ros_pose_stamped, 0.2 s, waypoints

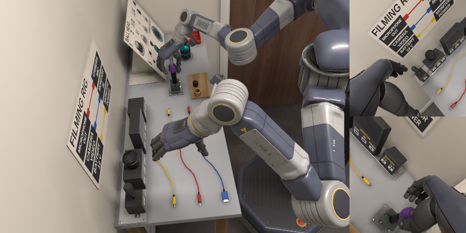R 582 -153 144, 0 0 -100, 88 47 0, 42, tips 12 16 124, 21 73 125, 4 73 125, -13 73 122, -27 76 110. L 418 397 350, 0 0 -100, -100 0 0, 96, tips 15 12 123, 21 -106 124, 4 -106 125, -13 -107 122, -28 -104 102. Base. Camera 291 783 954, 21 -62 -76, -98 -19 -12
right_pose: {position: {x: 0.5819, y: -0.1529, z: 0.1441}, orientation: {x: -0.514, y: -0.858, z: 0.001, w: 0.002}}
right_gripper: {position: 0.0419}
right_thumb: {thumb_x: 0.0117, thumb_y: 0.0158, thumb_z: 0.1245}
right_index: {index_x: 0.0212, index_y: 0.0726, index_z: 0.1253}
right_middle: {middle_x: 0.0040, middle_y: 0.0728, middle_z: 0.1252}
right_ring: {ring_x: -0.0128, ring_y: 0.0734, ring_z: 0.1216}
right_little: {little_x: -0.0274, little_y: 0.0756, little_z: 0.1096}
left_pose: {position: {x: 0.4184, y: 0.3966, z: 0.3505}, orientation: {x: 0.707, y: -0.707, z: 0.000, w: 0.001}}
left_gripper: {position: 0.0960}
left_thumb: {thumb_x: 0.0151, thumb_y: 0.0120, thumb_z: 0.1231}
left_index: {index_x: 0.0211, index_y: -0.1057, index_z: 0.1242}
left_middle: {middle_x: 0.0040, middle_y: -0.1062, middle_z: 0.1253}
left_ring: {ring_x: -0.0125, ring_y: -0.1069, ring_z: 0.1215}
left_little: {little_x: -0.0281, little_y: -0.1044, little_z: 0.1022}
base: {forward: 0.0000, left: 0.0000, turn_left: 0.000}

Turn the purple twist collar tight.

right_pose: {position: {x: 0.5604, y: -0.1363, z: 0.1448}, orientation: {x: -0.515, y: -0.857, z: 0.001, w: 0.001}}
right_gripper: {position: 0.0369}
right_thumb: {thumb_x: 0.0160, thumb_y: 0.0215, thumb_z: 0.1242}
right_index: {index_x: 0.0208, index_y: 0.0720, index_z: 0.1255}
right_middle: {middle_x: 0.0041, middle_y: 0.0732, middle_z: 0.1251}
right_ring: {ring_x: -0.0125, ring_y: 0.0738, ring_z: 0.1213}
right_little: {little_x: -0.0275, little_y: 0.0763, little_z: 0.1096}
left_pose: {position: {x: 0.4185, y: 0.3978, z: 0.3502}, orientation: {x: 0.707, y: -0.707, z: 0.000, w: 0.001}}
base: {forward: 0.0001, left: 0.0004, turn_left: 0.001}
